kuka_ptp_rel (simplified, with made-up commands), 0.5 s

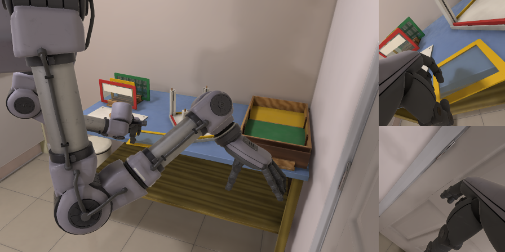R joints -5 12 127 158 92 -149, 420 -295 225, -2 -20 -98, 80 -59 11, 96, tips 15 -12 123, 26 105 124, 5 106 125, -16 106 122, -40 102 103. L joints -24 -2 92 -52 -56 88, 287 357 34, 5 11 -99, -44 -89 -13, 18, tips 16 -24 109, 23 -70 110, 5 -43 74, -11 -40 66, -27 -38 59. Torso joints 706. Base. Camera 46 -731 673, 37 81 -46, 92 -40 4

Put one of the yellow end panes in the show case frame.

R: PTP_REL {A1 -0.02, A2 -0.11, A3 0.01, A4 -0.07, A5 -0.02, A6 -0.05}
L: PTP_REL {A1 -0.51, A2 -0.71, A3 1.85, A4 0.00, A5 -0.78, A6 -1.31}
